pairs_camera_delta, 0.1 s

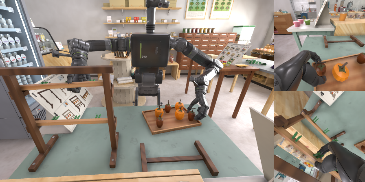R -238 -22 452, 19 43 -88, 2 90 44, 10, tips 15 33 124, 23 58 126, 7 58 125, -10 43 56, -22 42 51. L 328 138 740, -53 83 18, -33 -40 86, 51, tips 15 -14 125, 23 -80 125, 6 -80 126, -10 -40 66, -21 -40 59. Base. Camera 491, -1 -90 -43

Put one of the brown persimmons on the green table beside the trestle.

R: position x=-1 y=+8 z=+4 rotation rx=+0.1 ry=-0.8 rz=+1.6 grip=-10 thumb thumb_x=+3 thumb_y=+27 thumb_z=-11 index index_x=-3 index_y=-16 index_z=-7 middle middle_x=-2 middle_y=-13 middle_z=-7 ring ring_x=+0 ring_y=+0 ring_z=+0 little little_x=+0 little_y=+0 little_z=+0 | L: position x=+0 y=+0 z=+0 grip=+1 thumb thumb_x=+0 thumb_y=+0 thumb_z=+0 middle middle_x=+0 middle_y=+0 middle_z=+0 little little_x=+0 little_y=+0 little_z=+0 | base forward=+0 left=+0 turn_left=+0.0
